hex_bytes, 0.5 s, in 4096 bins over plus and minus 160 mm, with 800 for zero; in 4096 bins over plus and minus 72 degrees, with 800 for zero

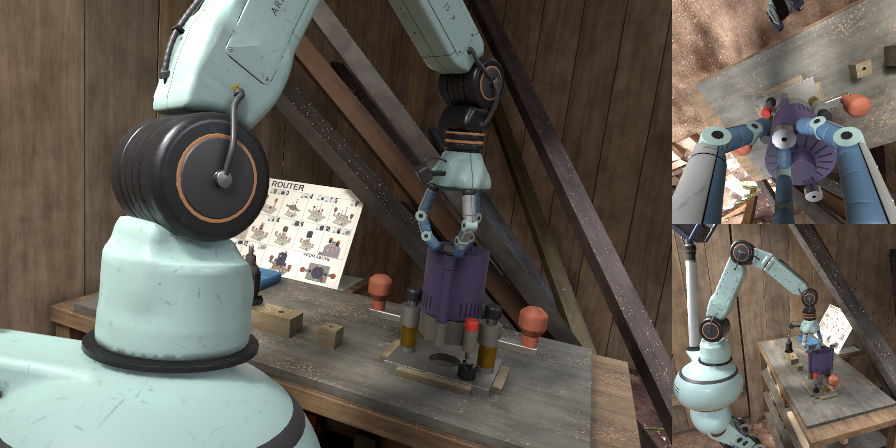R 201 169 821, 1 100 0, -19 0 98, 34, tips 0 -25 146, 21 12 146, -22 13 146. Base. Camera 422, 2 18 98, 100 -9 0

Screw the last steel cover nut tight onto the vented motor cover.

8028047FF7FA7FF15BC2A800800800800800800800800800800800800
